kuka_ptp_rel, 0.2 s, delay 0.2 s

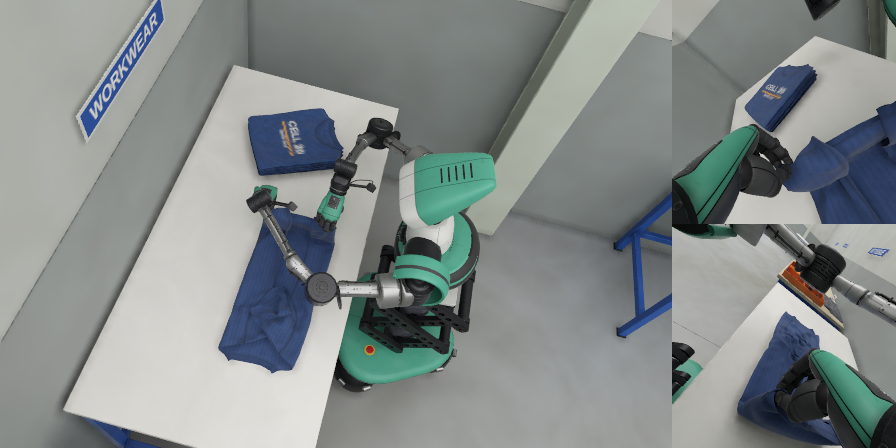R joints 83 40 -60 125 91 -75 -3, 369 15 978, 0 2 -100, 10 99 2, 0, tips 14 43 122, 18 57 125, 4 56 124, -12 52 122, -27 54 110. L joints 98 24 -72 68 106 -76 -41, 592 10 977, -1 0 -100, -10 99 0, 0, tips 15 -47 121, 21 -58 126, 4 -56 125, -13 -51 122, -28 -53 110. Torso joints 191. Base. Camera 311 1032 2623, 2 -53 -85, -96 -24 12

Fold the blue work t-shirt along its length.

R: PTP_REL {A1 2.35, A2 -4.56, A3 -0.64, A4 -3.07, A5 -0.33, A6 -1.42, A7 1.99}
L: PTP_REL {A1 0.52, A2 1.58, A3 1.21, A4 -0.47, A5 0.81, A6 -2.29, A7 -1.70}
L: GRIP(0.3)
